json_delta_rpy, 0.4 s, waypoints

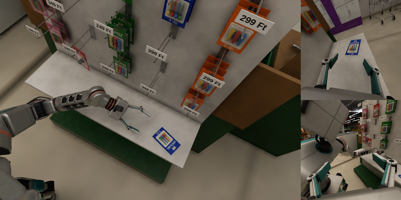R 453 -109 416, -26 95 -18, 95 29 11, 144. L 796 290 77, 72 -51 -47, -70 -52 -50, 94. Camera 600 -57 1057, 25 41 -88, 94 -30 12

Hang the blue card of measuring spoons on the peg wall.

{"right": {"position": {"x": -0.2, "y": 0.0, "z": 0.1}}, "left": {"position": {"x": 95.0, "y": -69.7, "z": -18.2}, "rotation": {"roll": -9.8, "pitch": 30.3, "yaw": -8.5}}}
